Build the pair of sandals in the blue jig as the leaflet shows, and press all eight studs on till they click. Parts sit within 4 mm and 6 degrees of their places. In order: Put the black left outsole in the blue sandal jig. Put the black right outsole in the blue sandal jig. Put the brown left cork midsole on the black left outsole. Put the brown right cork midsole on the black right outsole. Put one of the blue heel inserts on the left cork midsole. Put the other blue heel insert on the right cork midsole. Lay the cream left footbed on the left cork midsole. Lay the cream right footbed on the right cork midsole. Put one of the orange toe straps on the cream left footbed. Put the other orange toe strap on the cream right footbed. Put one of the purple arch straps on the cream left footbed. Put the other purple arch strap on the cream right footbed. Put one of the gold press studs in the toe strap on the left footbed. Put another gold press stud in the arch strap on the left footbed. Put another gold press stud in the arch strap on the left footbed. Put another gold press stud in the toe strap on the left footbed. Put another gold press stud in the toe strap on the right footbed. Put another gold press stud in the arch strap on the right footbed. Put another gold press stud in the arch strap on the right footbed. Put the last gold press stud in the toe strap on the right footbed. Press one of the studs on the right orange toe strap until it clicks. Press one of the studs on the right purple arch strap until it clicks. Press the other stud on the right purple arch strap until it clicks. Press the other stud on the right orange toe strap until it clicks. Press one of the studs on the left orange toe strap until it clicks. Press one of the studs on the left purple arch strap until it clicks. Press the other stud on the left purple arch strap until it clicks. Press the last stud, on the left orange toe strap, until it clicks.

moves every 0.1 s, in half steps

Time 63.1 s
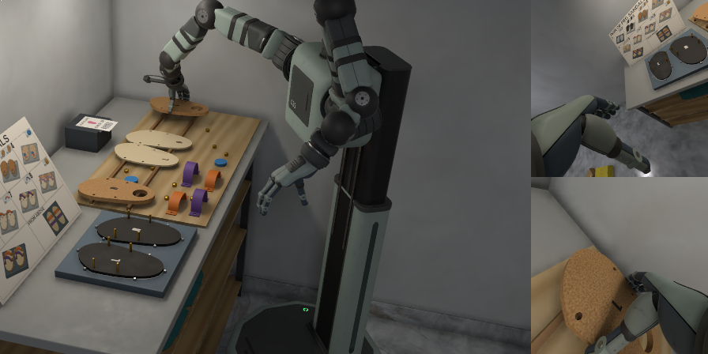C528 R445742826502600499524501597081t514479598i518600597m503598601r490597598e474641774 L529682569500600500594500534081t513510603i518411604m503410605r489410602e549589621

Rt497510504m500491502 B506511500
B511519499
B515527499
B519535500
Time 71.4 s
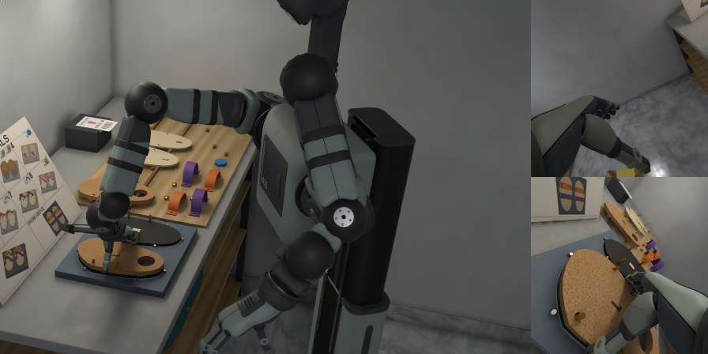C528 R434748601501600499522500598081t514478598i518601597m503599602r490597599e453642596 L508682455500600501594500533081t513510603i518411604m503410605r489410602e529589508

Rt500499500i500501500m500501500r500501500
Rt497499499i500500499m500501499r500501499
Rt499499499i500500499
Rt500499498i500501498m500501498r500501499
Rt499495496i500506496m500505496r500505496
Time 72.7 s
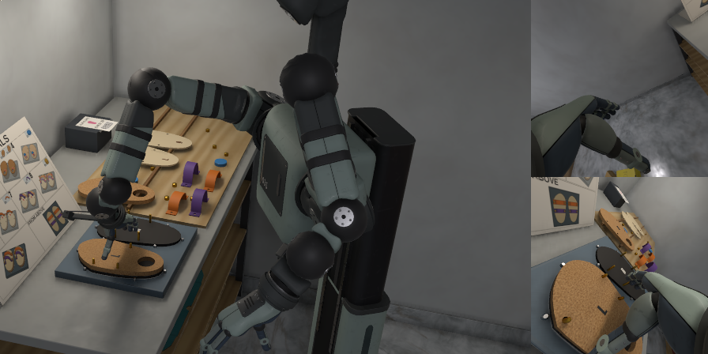C528 R434739601501600499522501598081t513473593i518605594m503606594r490606592e454634598 L508682455500600500594500533081t513510603i518411604m503410605r489410602e529589508

hold
R501496503
hold
hold
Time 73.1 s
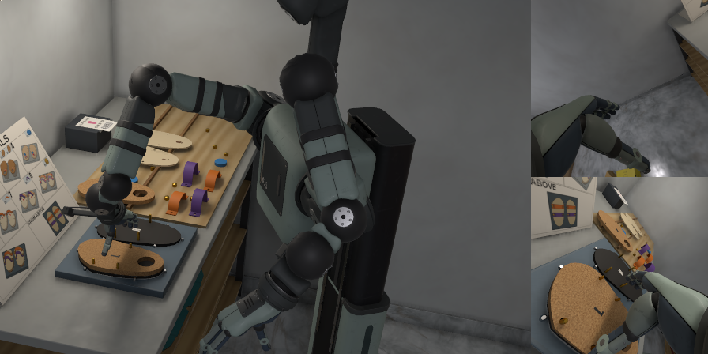C528 R434736601501600499522500598081t513473593i518605594m503606594r490606592e455632599 L508682455500600500594500533081t513510603i518411604m503410605r489410602e529589508

B499498500
B495491500
B489481500
B483470500
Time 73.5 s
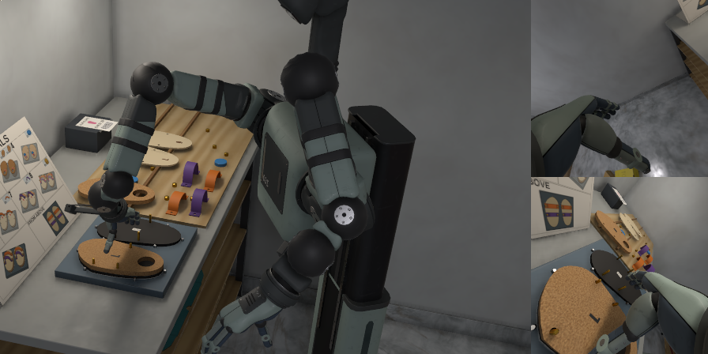C528 R435736606501600500522500598081t513473593i518605594m503606594r490606592e456632603 L509683460500600501594499533081t513510603i518411604m503410605r489410602e530589512

B478461500
B474454501
B471448501
B469445501
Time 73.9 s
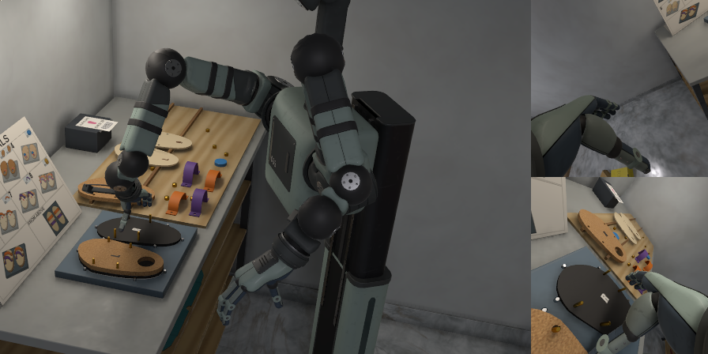C528 R440736631501600499522500598081t513473593i518605594m503606594r490606592e460632625 L514682485500600500594500533081t513510603i518411604m503410605r489410602e534589534

B468443500
B468443500
B469445501
B471449501
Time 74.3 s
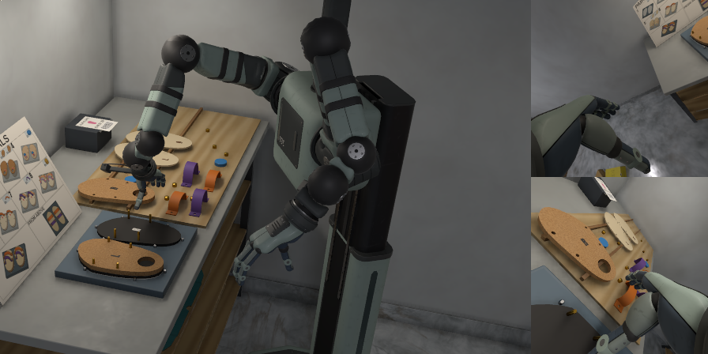C528 R445736658501600499521501598081t513473593i518605594m503606594r490606592e465632652 L520682512500600500594500533081t513510603i518411604m503410605r489410602e539589561

B474454500
B478461500
B483470500
B489480500
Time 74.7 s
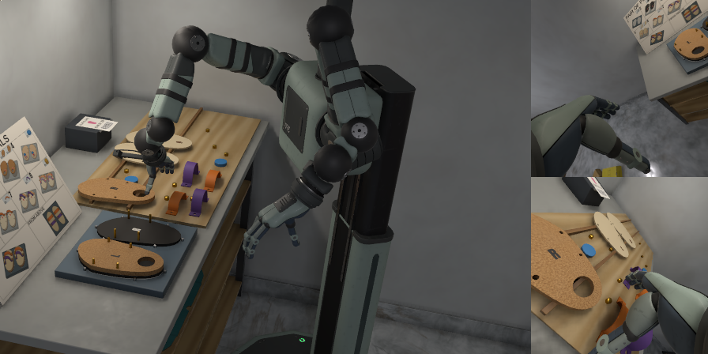C528 R448737676501600499521501598081t513473593i518605594m503606594r490606592e468632671 L523682530500600500594500533081t513510603i518411604m503410605r489410602e543589580

B495491500
hold
hold
hold
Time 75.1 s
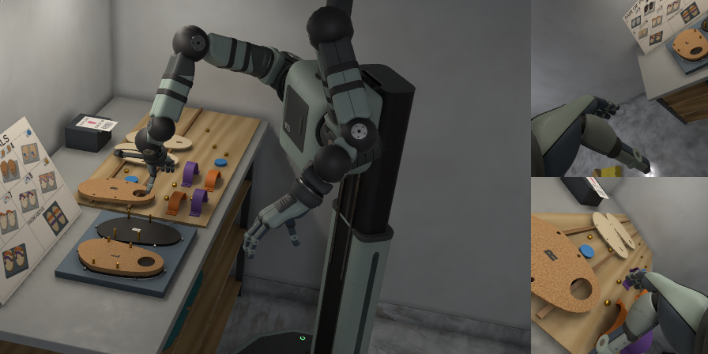C528 R448737676501600500521500598081t513473593i518605594m503606594r490606592e469632673 L523682530500600501594499533081t513510603i518411604m503410605r489410602e543589583

hold
hold
hold
hold
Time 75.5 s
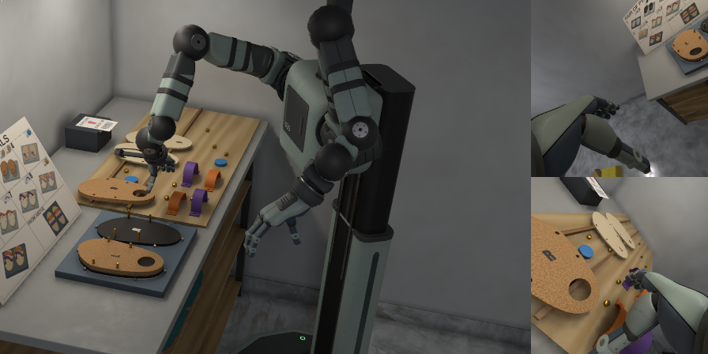C528 R448736676501600499521501598081t513473593i518605594m503606594r490606592e469632673 L523682531500600500594500533081t513510603i518411604m503410605r489410602e544589583

hold
R497484501500488500500t500498498i500502498m500502498r500502498
R494470504500474500500
R489470506499458502500i500502498r500502498
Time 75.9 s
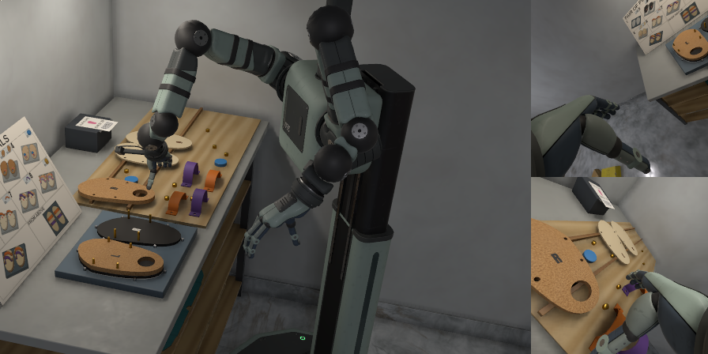C528 R447733676501600499512500599081t513472591i518607593m503607593r490608590e470629673 L523682530500600500594499533081t513510603i518411604m503410605r489410602e544589583

R484478509501446503500t500499500
R482484508501440503500
R480488507499438502500
R480490507499438502500
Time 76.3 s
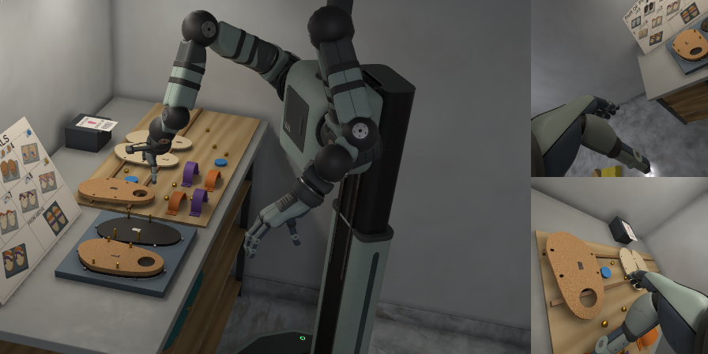C528 R443730677500600500470500595081t513471591i518608592m503608592r490609589e474622672 L523682530500600501594500533081t513510603i518411604m503410605r489410602e544589583

R480494507499438502500
R480496507499436502500
R480496507499436502500
R480498507499438502500
